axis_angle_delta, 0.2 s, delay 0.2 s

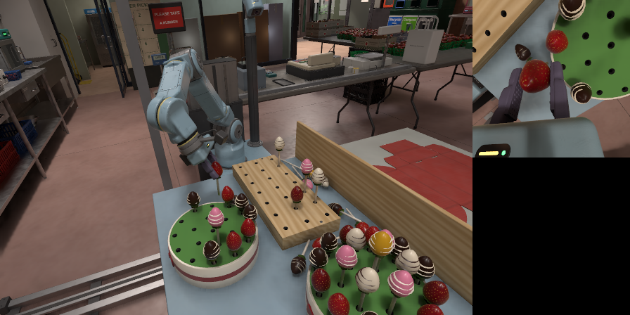R 572 -197 175, 25 43 -87, 87 -49 1, 33. Base. Camera 1153 -314 556, -83 26 -50, 34 94 -7

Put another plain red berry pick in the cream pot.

position: 1.5 -2.6 -0.8; rotation: -0.63 -0.31 -0.71 0.2; gripper: 3.2
base: 0.0 0.0 0.0
